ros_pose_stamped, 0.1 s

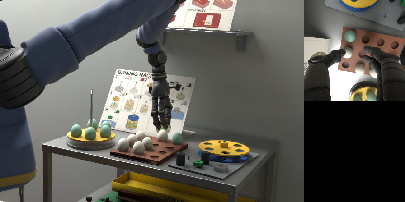R 783 44 908, 9 -14 -99, -82 -57 0, 50, tips 0 -37 177, 15 35 178, -15 35 178. Base. Camera -305 -1405 1358, 56 80 -20, 82 -57 4
pose: {position: {x: 0.7831, y: 0.0436, z: 0.9084}, orientation: {x: 0.883, y: -0.461, z: 0.075, w: 0.041}}
gripper: {position: 0.0499}
thumb: {thumb_x: 0.0000, thumb_y: -0.0373, thumb_z: 0.1771}
index: {index_x: 0.0152, index_y: 0.0349, index_z: 0.1783}
middle: {middle_x: -0.0152, middle_y: 0.0354, middle_z: 0.1779}
base: {forward: 0.0000, left: 0.0000, turn_left: 0.000}

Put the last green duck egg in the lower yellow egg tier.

pose: {position: {x: 0.8136, y: 0.0303, z: 0.9012}, orientation: {x: 0.879, y: -0.464, z: 0.099, w: 0.048}}
gripper: {position: 0.0501}
thumb: {thumb_x: 0.0000, thumb_y: -0.0373, thumb_z: 0.1770}
index: {index_x: 0.0152, index_y: 0.0346, index_z: 0.1783}
middle: {middle_x: -0.0152, middle_y: 0.0355, middle_z: 0.1778}
base: {forward: 0.0000, left: -0.0001, turn_left: 0.000}
